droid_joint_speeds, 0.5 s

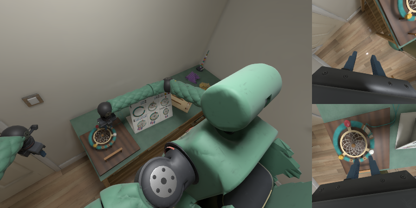R joints 64 10 -88 103 63 -93 89, 581 210 216, 1 1 -100, 6 -100 0, 28. L joints 100 87 -117 114 83 -73 -21, 585 594 286, 0 0 -100, -75 -66 0, 42. Torso joints 921. Base. Camera 62 371 1130, 42 -49 -76, -61 -78 16

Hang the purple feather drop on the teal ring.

[0.12, 0.37, 0.12, 0.31, 0.18, -0.07, -0.17, 0.75, 0.00, 0.00, 0.00, 0.00, 0.00, -0.01, 0.00, 0.62, -0.004, 0.000, 0.000, 0.002]
